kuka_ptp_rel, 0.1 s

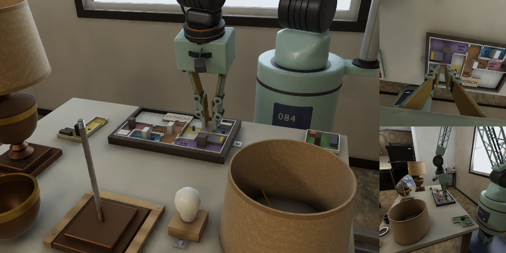R joints 22 27 136 -9 27 -14, 447 -192 58, -18 0 -98, 0 -100 0, 15. Torso joints 18. Camera 1207 38 492, -81 -31 -50, -34 94 -3

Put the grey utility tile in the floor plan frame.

GRIP(28.2)
